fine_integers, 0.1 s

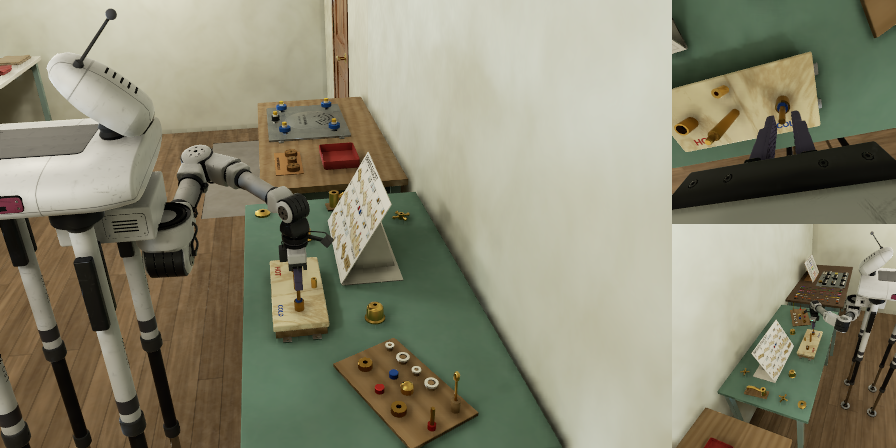R 544 86 133, 0 0 -100, 0 -100 0, 22. Base. Camera 508 -1269 1027, 9 88 -47, 99 -12 -3
54431,8624,13348,-31374,65,-26,2183,0,0,0

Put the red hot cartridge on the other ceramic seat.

56377,5435,15741,-31381,86,-5,2583,4,-1,-1
